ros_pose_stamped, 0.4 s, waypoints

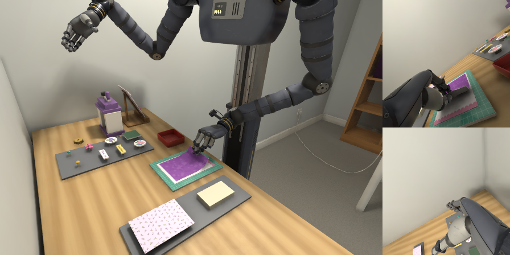R 458 -376 427, 41 78 -47, 69 -61 -39, 96, tips 15 -12 123, 21 106 124, 4 106 125, -13 107 122, -28 104 102. L 277 21 42, 57 -7 -82, -81 10 -57, 0, tips 15 -41 123, 23 -52 125, 6 -54 124, -10 -43 56, -22 -42 51. Base. Camera 798 428 477, -68 -58 -45, -66 75 2
right_pose: {position: {x: 0.4582, y: -0.3762, z: 0.4272}, orientation: {x: -0.817, y: -0.264, z: -0.368, w: 0.357}}
right_gripper: {position: 0.0960}
right_thumb: {thumb_x: 0.0150, thumb_y: -0.0120, thumb_z: 0.1231}
right_index: {index_x: 0.0211, index_y: 0.1056, index_z: 0.1242}
right_middle: {middle_x: 0.0040, middle_y: 0.1063, middle_z: 0.1253}
right_ring: {ring_x: -0.0125, ring_y: 0.1067, ring_z: 0.1216}
right_little: {little_x: -0.0281, little_y: 0.1044, little_z: 0.1022}
left_pose: {position: {x: 0.2770, y: 0.0210, z: 0.0424}, orientation: {x: -0.631, y: 0.715, z: -0.226, w: 0.199}}
left_gripper: {position: 0.0000}
left_thumb: {thumb_x: 0.0152, thumb_y: -0.0409, thumb_z: 0.1234}
left_index: {index_x: 0.0234, index_y: -0.0520, index_z: 0.1251}
left_middle: {middle_x: 0.0059, middle_y: -0.0538, middle_z: 0.1236}
left_ring: {ring_x: -0.0100, ring_y: -0.0428, ring_z: 0.0557}
left_little: {little_x: -0.0221, little_y: -0.0418, little_z: 0.0510}
base: {forward: 0.0000, left: 0.0000, turn_left: 0.000}

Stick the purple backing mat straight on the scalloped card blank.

right_pose: {position: {x: 0.4581, y: -0.3763, z: 0.4272}, orientation: {x: -0.817, y: -0.265, z: -0.368, w: 0.357}}
left_pose: {position: {x: 0.2737, y: 0.0212, z: 0.0343}, orientation: {x: -0.632, y: 0.715, z: -0.225, w: 0.199}}
left_thumb: {thumb_x: 0.0166, thumb_y: -0.0505, thumb_z: 0.1200}
left_index: {index_x: 0.0214, index_y: -0.0457, index_z: 0.1222}
left_middle: {middle_x: 0.0051, middle_y: -0.0488, middle_z: 0.1207}
left_ring: {ring_x: -0.0102, ring_y: -0.0431, ring_z: 0.0554}
left_little: {little_x: -0.0217, little_y: -0.0418, little_z: 0.0512}
base: {forward: -0.0001, left: 0.0000, turn_left: 0.000}
